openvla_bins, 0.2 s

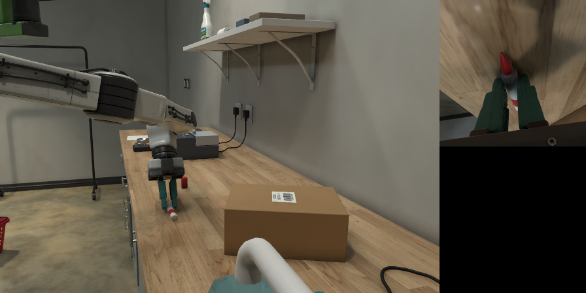R -135 154 1001, 14 94 -31, 96 -5 28, 16. Camera 361, 0 -98 -19

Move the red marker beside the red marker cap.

128 116 125 137 127 132 0
